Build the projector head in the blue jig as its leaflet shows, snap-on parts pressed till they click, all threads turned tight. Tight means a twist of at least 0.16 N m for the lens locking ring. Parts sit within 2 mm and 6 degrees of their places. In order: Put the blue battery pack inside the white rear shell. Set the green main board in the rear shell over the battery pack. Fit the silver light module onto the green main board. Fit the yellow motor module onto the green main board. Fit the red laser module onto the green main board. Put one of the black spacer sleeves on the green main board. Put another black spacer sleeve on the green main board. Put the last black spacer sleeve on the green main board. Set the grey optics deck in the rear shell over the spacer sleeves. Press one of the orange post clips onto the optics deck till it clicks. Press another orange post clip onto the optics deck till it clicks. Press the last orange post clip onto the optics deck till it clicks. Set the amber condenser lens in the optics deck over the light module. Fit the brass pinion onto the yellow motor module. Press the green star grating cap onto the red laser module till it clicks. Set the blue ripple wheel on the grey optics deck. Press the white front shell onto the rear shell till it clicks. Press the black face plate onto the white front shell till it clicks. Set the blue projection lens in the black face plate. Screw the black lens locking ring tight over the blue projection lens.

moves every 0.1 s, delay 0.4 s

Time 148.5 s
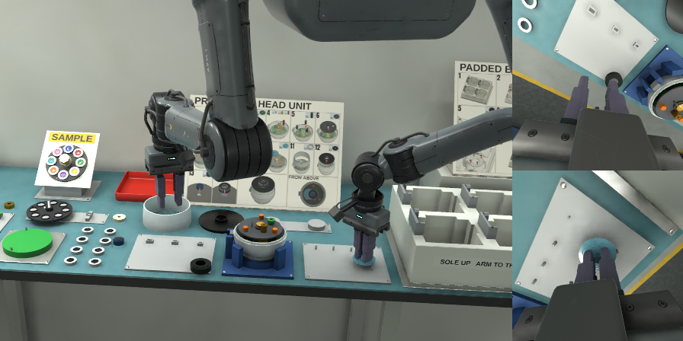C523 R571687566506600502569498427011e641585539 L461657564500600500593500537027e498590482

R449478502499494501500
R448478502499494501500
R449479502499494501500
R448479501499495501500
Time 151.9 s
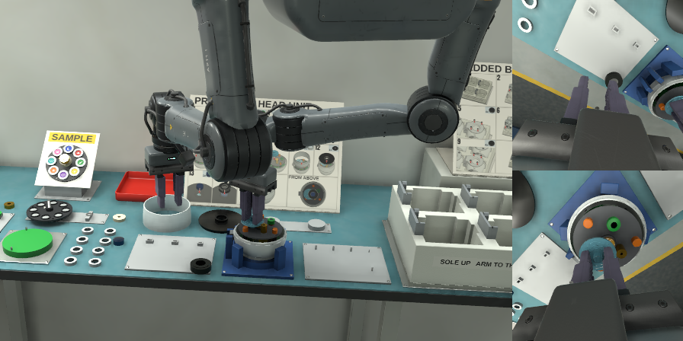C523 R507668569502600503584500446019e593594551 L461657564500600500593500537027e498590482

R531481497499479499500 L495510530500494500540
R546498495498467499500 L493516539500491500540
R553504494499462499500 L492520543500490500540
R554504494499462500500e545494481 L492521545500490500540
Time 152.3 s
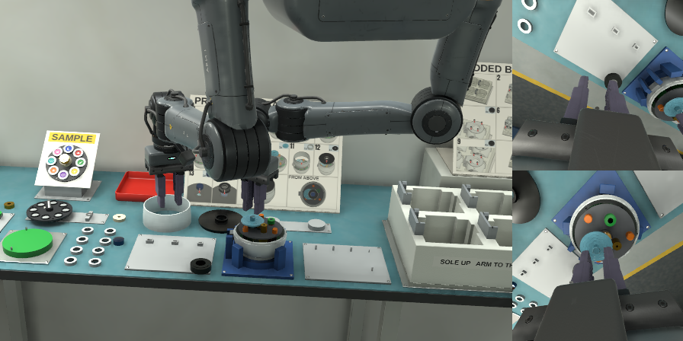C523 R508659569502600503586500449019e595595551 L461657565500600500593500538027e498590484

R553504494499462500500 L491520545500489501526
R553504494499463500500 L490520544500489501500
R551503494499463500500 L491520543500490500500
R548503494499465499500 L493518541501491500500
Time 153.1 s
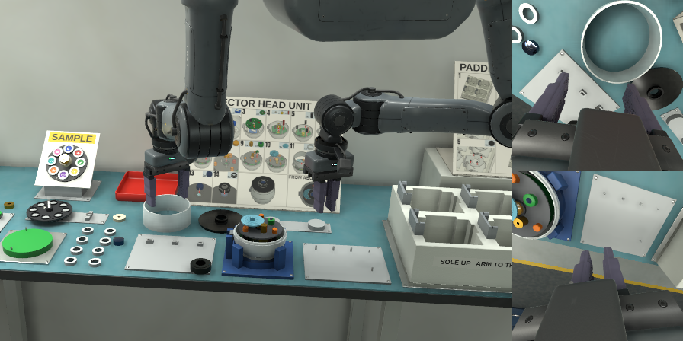C523 R549656563500600501588500547019e632589537 L455673601500600499578500562078e483595519

hold
hold
L500507500
L500514499
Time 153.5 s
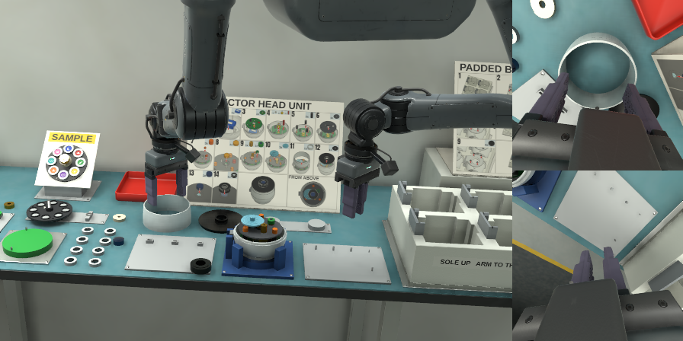C523 R562657562500600500569500572019e642585535 L453678612500600500573500569078e480592531

L500516499
L500516500
L500516500
L500514500500500500516
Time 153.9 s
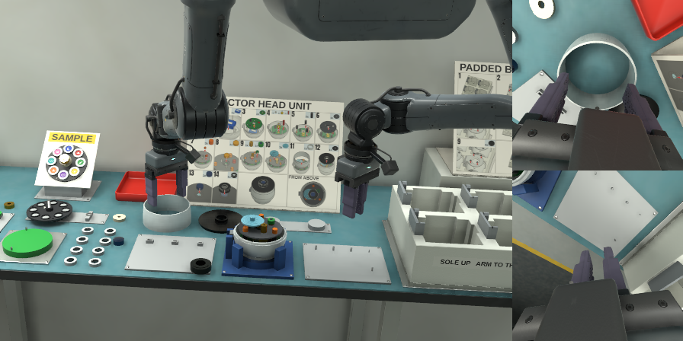C523 R561657561500600500569500572019e641585535 L453679612500600500572500569078e480592532

L500508500
hold
hold
hold
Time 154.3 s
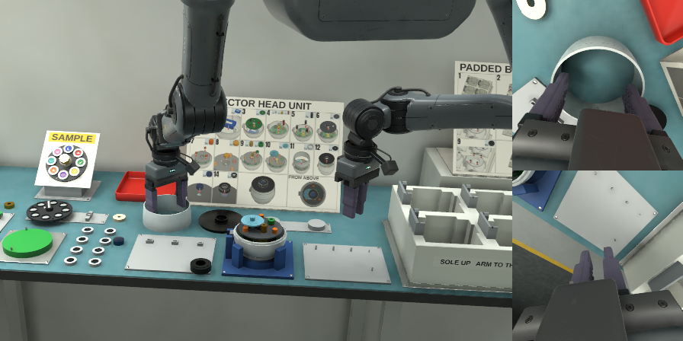C523 R561657561500600500569500572019e641585535 L453686612500600500573500569078e479591535

hold
hold
hold
L503488498
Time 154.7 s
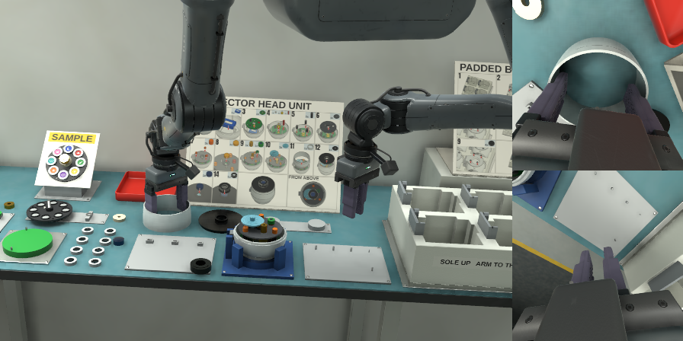C523 R561657561500600500569500572019e641585535 L453688612500600500573500569090e479591536

L508477495500499500500
L521473485500497500500
L534472477500496500500
R501500499 L542473472500495500500
L543474471500495500500
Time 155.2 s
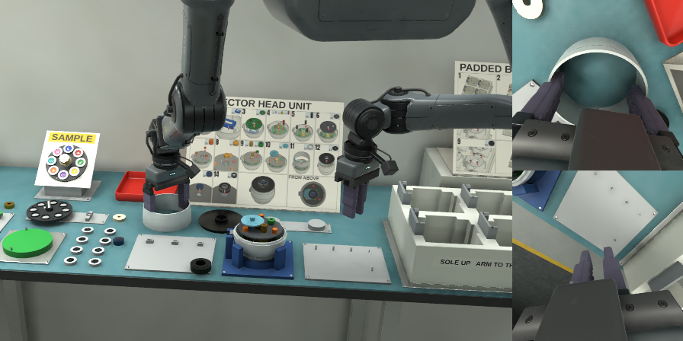C523 R561657561500600500569500572019e641585535 L453686611500600500573500569090e479591534

L543474471500495500500
L543474471499495500500
L543474470499495499500
L543476470499495499500
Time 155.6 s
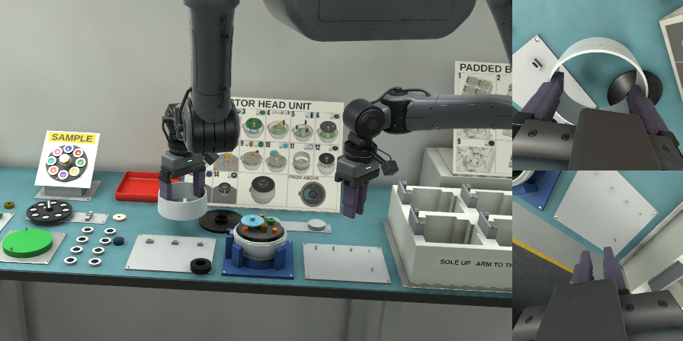C523 R561657561500600500569500572019e641585535 L466674602500600500568500573091e486595517

L544482469499495500500
L545491469500495500500
L545503469500495499500
L542514472499495499500
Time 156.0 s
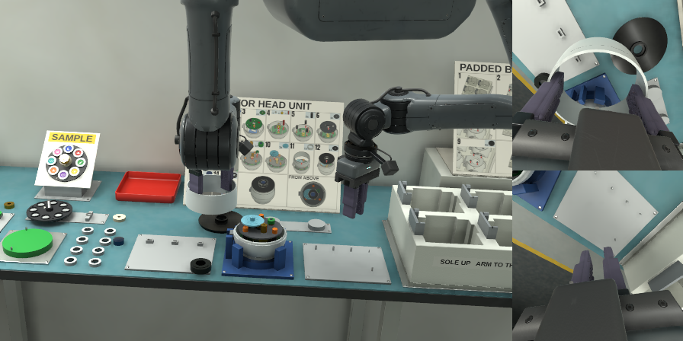C523 R561657561500600500569500572019e641585535 L484662589500600500563500578091e486595500

L528522482
L512524491500499500500
L504516497e508499496
L501507500e502500498
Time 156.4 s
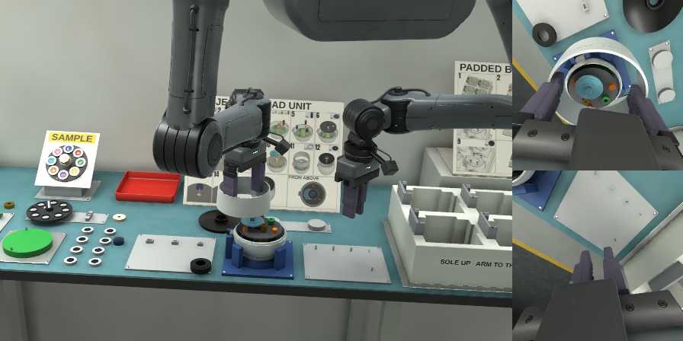C523 R561657561500600500569500572019e641585535 L504658575500600500556500583091e479593490

hold
hold
hold
hold
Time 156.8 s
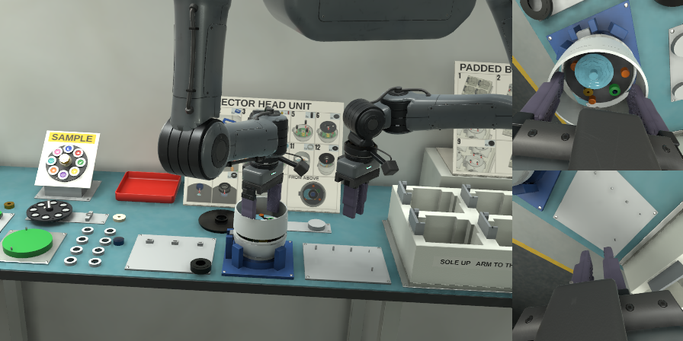C523 R561657561500600500569500572019e641585535 L512667569500600500554500584091e482592488

L500504500
L501507500
L501507500
L500506500
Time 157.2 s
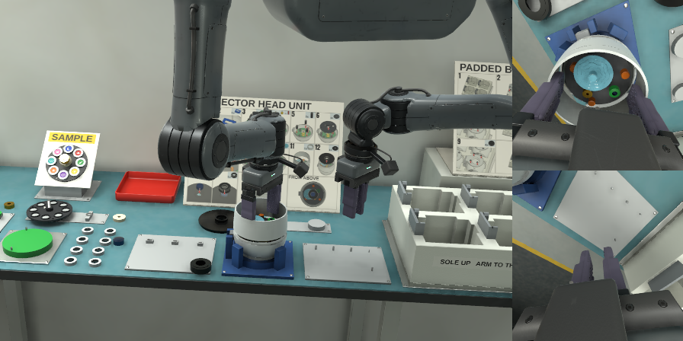C523 R561657561500600500569500572019e641585535 L511667569500600500554500584091e482592488

L500504500
L500502500
hold
hold
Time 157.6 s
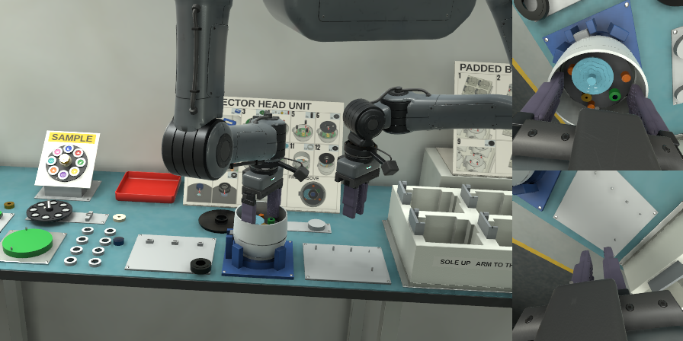C523 R561657561500600500569500572019e641585535 L512670569500600500554500584091e483592488

L500506499
L499510498
L499514497
L499517496
L498516496
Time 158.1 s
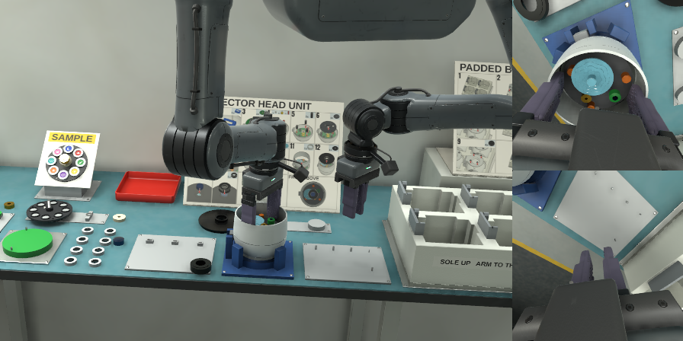C523 R561657561500600500569500572019e641585535 L512670569500600499554500584091e483592488

hold
L499513497
L499509498
L499505499
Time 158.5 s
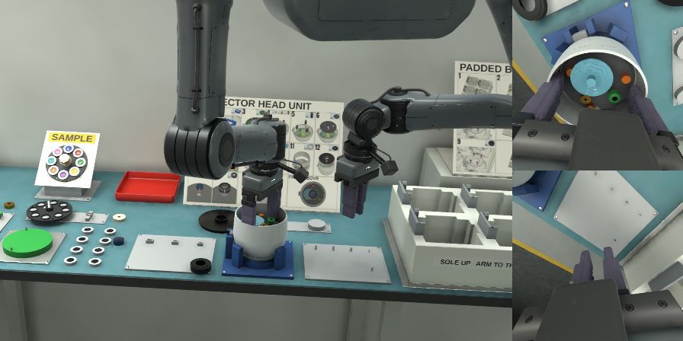C523 R561657561500600500569500572019e641585535 L512671570501600500554500584090e484592488

L500502499
hold
L500502500
hold
hold
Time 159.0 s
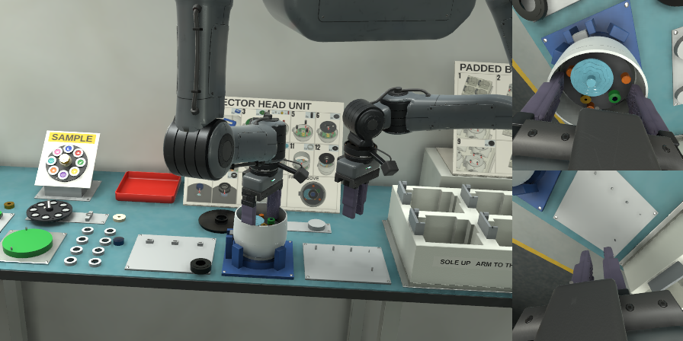C523 R561657561500600500569500572019e641585535 L512671570500600500554500584090e484593488

L500501500
L500500500500500500493
hold
hold
L500500500500500500504
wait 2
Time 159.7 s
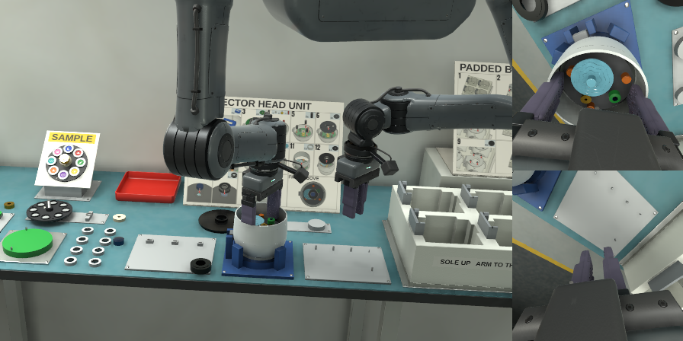C523 R561657561500600500569500572019e641585535 L512671570500600500554500584091e484593488

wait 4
L500490500
L499479502500500500465
L494472509500501500500
L489472517500503500500
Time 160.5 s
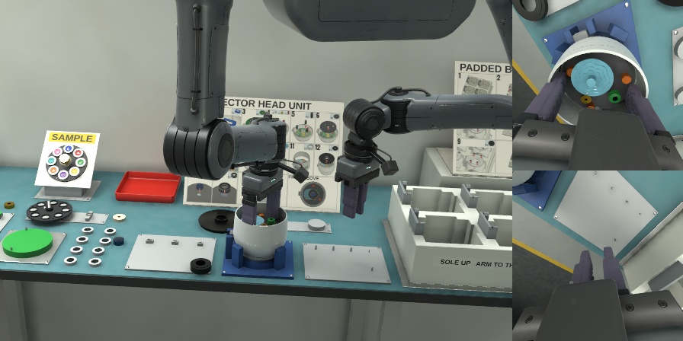C523 R561657561500600500569500572019e641585535 L512671570500600500554500584085e484592488

L483486529500505500500
L477503538500507500500
L476514541500507500500
L476519540500506500500
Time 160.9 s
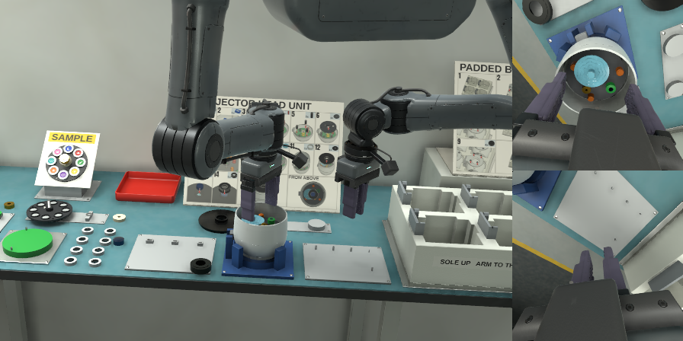C523 R561657561500600500569500572019e641585535 L510661572500600500555500584078e479593489

L477524537500506500500
L478527536500506501500
L479527535500506501500
L480525533501506500500
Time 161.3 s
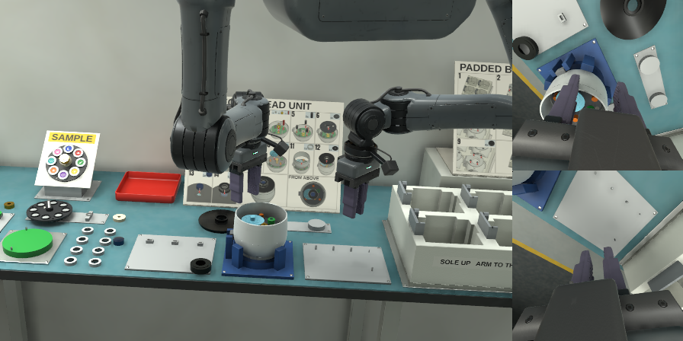C523 R561657561500600500569500572019e641585535 L501663589500600500563500578050e484595500

L484520526501504500500
L488515518500503500500
L494508509
hold
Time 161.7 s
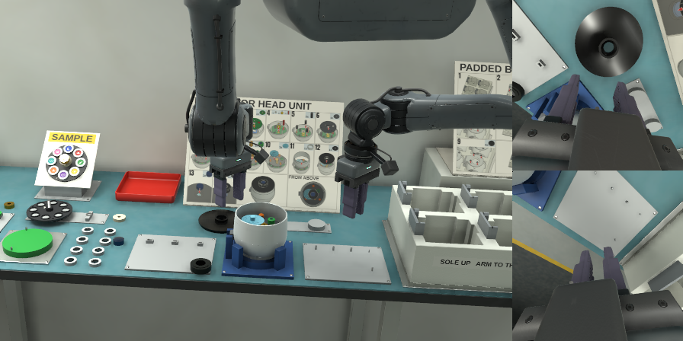C523 R561657561500600500569500572019e641585535 L491675605500600499570501572050e489595517

hold
hold
L499510500
L500521500
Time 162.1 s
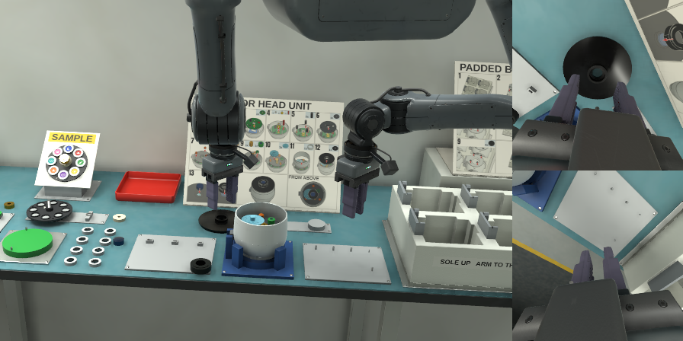C523 R561657561500600500569500572019e641585535 L487680612500600499573500569050e489593528

L501524500
L501520501
L500512500
L499504500
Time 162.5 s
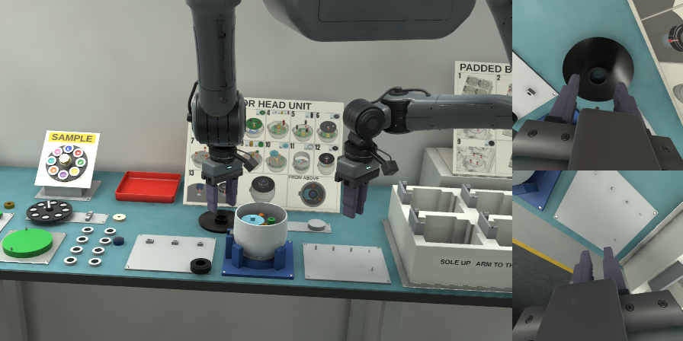C523 R561657561500600500569500572019e641585535 L487685611500600499573500569050e489593529

hold
L500500500500500500472
hold
hold
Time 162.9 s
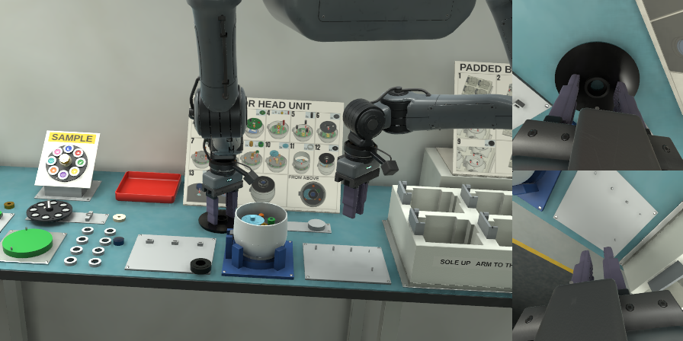C523 R561657561500600500569500572019e641585535 L487690612500600499573500569050e490592533

hold
hold
hold
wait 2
L500489499
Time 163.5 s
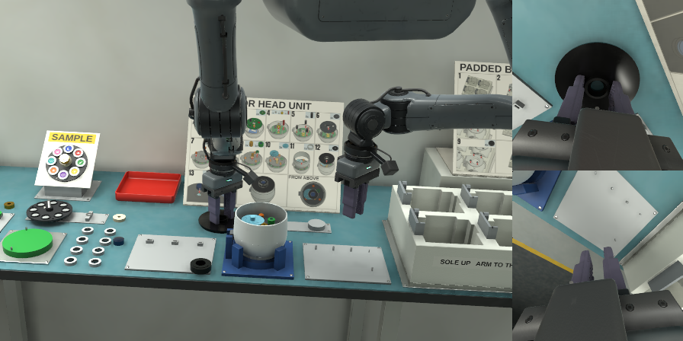C523 R561657561500600500569500572019e641585535 L487690612500600499572500569032e490592533

L501477498
L505467491
L510460484
L513457478
L514457475
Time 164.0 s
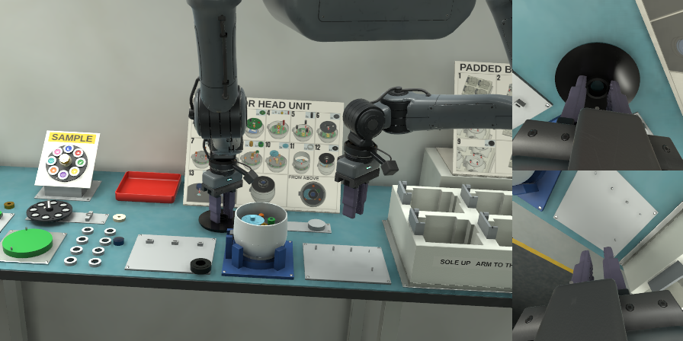C523 R561657561500600500569500572019e641585535 L487689612500600500573500569032e490592531

L516457473
L517460471500501500500
L520473466
L524487460
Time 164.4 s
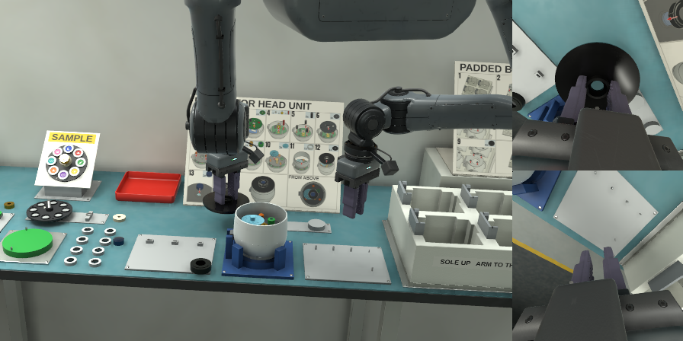C523 R561657561500600500569500572019e641585535 L492669604500600500573500569032e488595514

L526495456
L524500458499501500500
L518506469
L511510482
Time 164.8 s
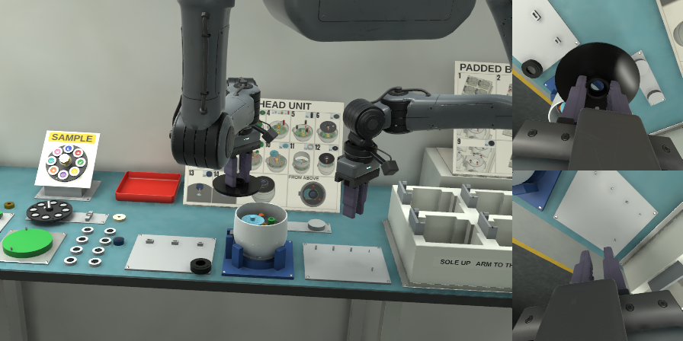C523 R561657561500600500569500572019e641585535 L498655592500600501573500568032e483595503

L506509492
L502506498
hold
hold
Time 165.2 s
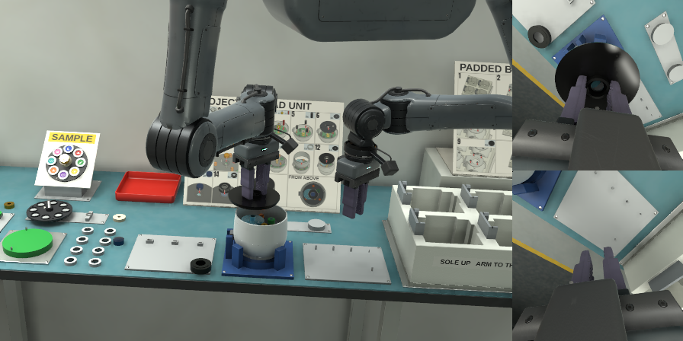C523 R561657561500600500569500572019e641585535 L508655574500600500574501568032e476593491

hold
L504502496
L507505493
L506507493
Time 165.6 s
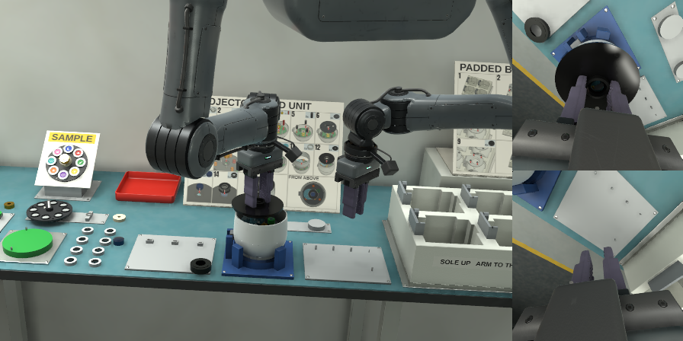C523 R561657561500600500569500572019e641585535 L509658572500600499574501568032e477592490

L503508496
L501507499
L500506500
hold
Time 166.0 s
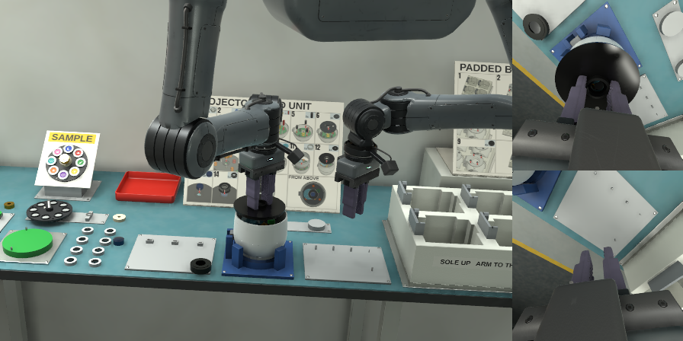C523 R561657561500600500569500572019e641585535 L511659570500600500574500568032e476592489

hold
L500506499500500500500
L499509498
L499513497
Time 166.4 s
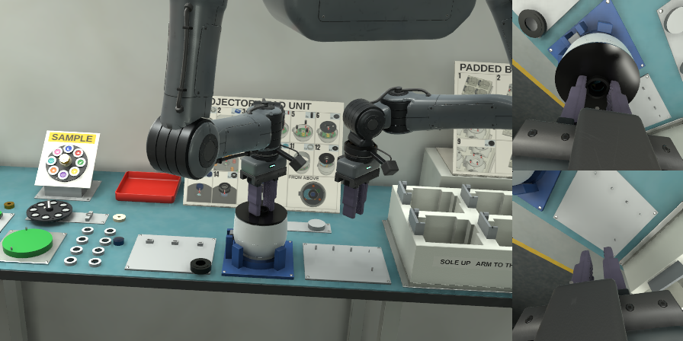C523 R561657561500600500569500572019e641585535 L511662570500600500574500568032e478592489

L499516496
hold
hold
L499512497
